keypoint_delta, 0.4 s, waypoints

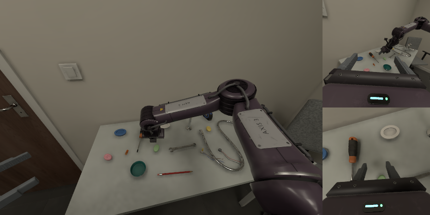R -39 499 446, 0 82 57, 100 0 0, 56. L -367 303 153, 60 7 80, 80 -3 -60, 110. Base. Camera 557, 0 55 83, 100 0 0

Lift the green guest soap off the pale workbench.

R490502435536504510531505471 L500500500500500500500500500 B500500500
